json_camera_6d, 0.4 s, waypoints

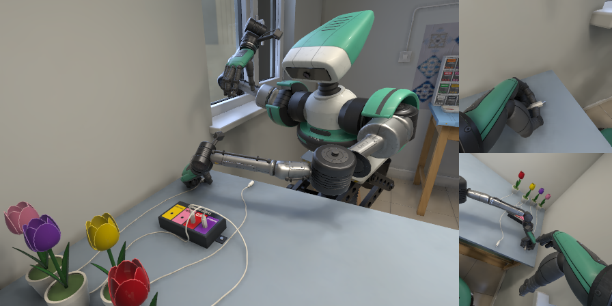R 47 -217 834, 6 92 39, -64 33 -69, 96, tips 15 -12 123, 21 106 124, 4 106 125, -13 107 122, -28 104 102. L -92 106 863, 30 65 70, 84 17 -52, 1, tips 18 -34 105, 19 -57 107, 7 -44 73, -10 -40 65, -22 -39 59. Base. Camera 420, -6 -92 -38
{"right": {"position": [0.047, -0.217, 0.834], "rotation": [0.763, 0.207, -0.613, -0.644, 0.331, -0.690], "gripper": 0.096, "thumb": [0.015, -0.012, 0.123], "index": [0.021, 0.106, 0.124], "middle": [0.004, 0.106, 0.125], "ring": [-0.013, 0.107, 0.122], "little": [-0.028, 0.104, 0.102]}, "left": {"position": [-0.092, 0.106, 0.863], "rotation": [0.455, -0.740, 0.496, 0.838, 0.167, -0.520], "gripper": 0.001, "thumb": [0.018, -0.034, 0.105], "index": [0.019, -0.057, 0.107], "middle": [0.007, -0.044, 0.073], "ring": [-0.010, -0.040, 0.065], "little": [-0.022, -0.039, 0.059]}, "base": [0.000, 0.000, 0.000]}

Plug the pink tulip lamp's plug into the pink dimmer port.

{"right": {"position": [0.046, -0.217, 0.834], "rotation": [0.763, 0.207, -0.613, -0.644, 0.331, -0.690], "gripper": 0.096, "thumb": [0.015, -0.012, 0.123], "index": [0.021, 0.106, 0.124], "middle": [0.004, 0.106, 0.125], "ring": [-0.013, 0.107, 0.122], "little": [-0.028, 0.104, 0.102]}, "left": {"position": [-0.096, 0.093, 0.850], "rotation": [0.451, -0.722, 0.525, 0.842, 0.148, -0.520], "gripper": 0.000, "thumb": [0.019, -0.044, 0.101], "index": [0.021, -0.048, 0.102], "middle": [0.007, -0.044, 0.069], "ring": [-0.010, -0.040, 0.061], "little": [-0.020, -0.039, 0.055]}, "base": [0.000, 0.000, 0.000]}
